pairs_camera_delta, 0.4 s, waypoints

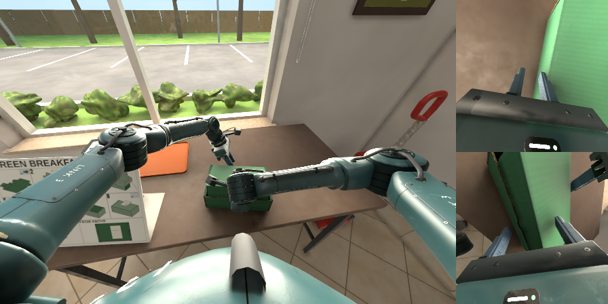R 40 139 536, 4 29 96, 7 -96 28, 90. L 18 50 691, 42 73 54, -8 63 -78, 29. Base. Head 5 42. Camera 570, 0 -74 -67

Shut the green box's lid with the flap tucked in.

R: position x=-1 y=+17 z=+3 rotation rx=-16.9 ry=-1.1 rz=+1.3 | L: position x=+0 y=-4 z=+1 grip=+1 | base forward=+0 left=+0 turn_left=+0.0
